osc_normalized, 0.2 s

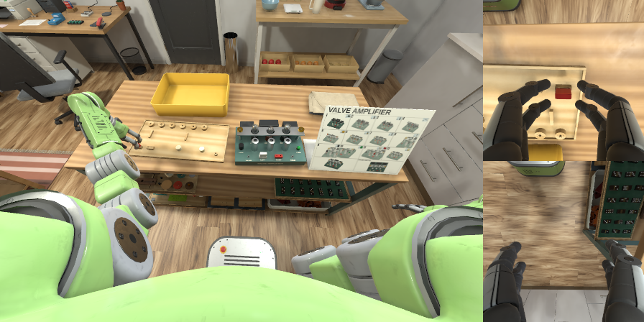R 217 -593 869, 0 0 -100, 100 3 0, 126, tips 18 -74 147, 18 74 147, -18 74 147, -18 -74 147. L 558 562 846, 8 0 -100, 5 100 0, 41, tips 18 29 147, 18 -28 146, -18 -28 146, -18 28 146. Base. Camera 101 3 1479, 52 2 -86, 4 -100 0

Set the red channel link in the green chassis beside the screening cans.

[0.000, 0.000, 0.000, 0.000, 0.000, 0.000, -1.00, 0.000, 0.000, 0.000, 0.000, 0.000, 0.000, 0.000, 0.000, 0.000, 0.000, 0.000, 0.000, 0.001, 0.000, -0.080, 0.000, 0.000, 0.000, 0.36, 0.000, 0.000, 0.000, 0.000, 0.000, 0.000, 0.000, 0.000, 0.000, 0.000, 0.000, 0.000, 0.000, 0.000, 0.000]
